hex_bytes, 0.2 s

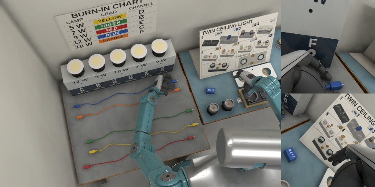R 488 1291 531, 2 100 -7, -27 8 96, 96, tips 15 -12 123, 21 106 124, 4 106 125. L 161 1433 617, 79 57 23, 27 0 -96, 18, tips 16 -24 124, 16 -70 125, 6 -44 74. Base. Camera 1445, -1 93 36, 100 1 0

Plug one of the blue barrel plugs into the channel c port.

8008008008008008000008008008008008008008008008007F48018087ED7FF7FDE5A8017C680080182F800800800800800800800
